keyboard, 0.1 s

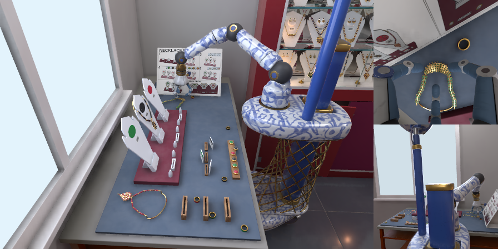R -43 703 1414, -3 100 8, 45 8 -89, 54, tips 0 -35 137, 31 17 137, -30 18 137. Base. Camera 1602, 0 55 84, 100 1 0

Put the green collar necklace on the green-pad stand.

> a1 f7 w1 x1
